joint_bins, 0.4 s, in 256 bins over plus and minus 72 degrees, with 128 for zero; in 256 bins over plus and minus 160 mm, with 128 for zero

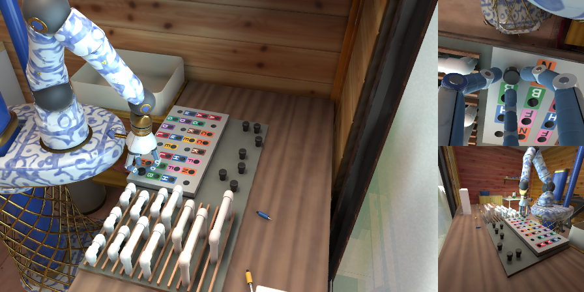R joints 59 27 49 143 -40 34 -30, 296 -65 72, -14 1 -99, 57 82 -7, 29, tips 0 -22 145, 20 12 145, -20 11 145. Torso joints 548. Base. Camera 540 -947 920, 0 76 -65, 100 0 1

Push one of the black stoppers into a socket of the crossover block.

132 125 132 129 132 129 124 61 128 126 129 129 129 128 127 129 129 128 128 128 128
